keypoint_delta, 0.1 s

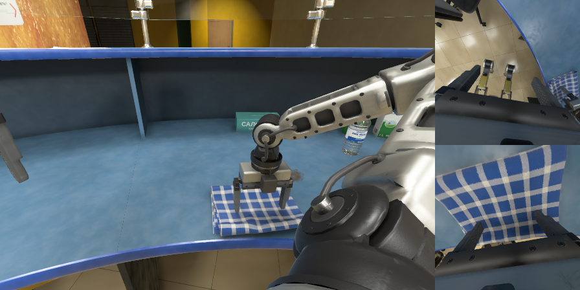R 110 372 381, 0 100 0, 100 0 10, 110. L -276 136 146, 0 100 0, 58 0 81, 110. Camera 407, 0 46 89, 100 0 0

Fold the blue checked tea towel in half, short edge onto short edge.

R497505527 L500500500
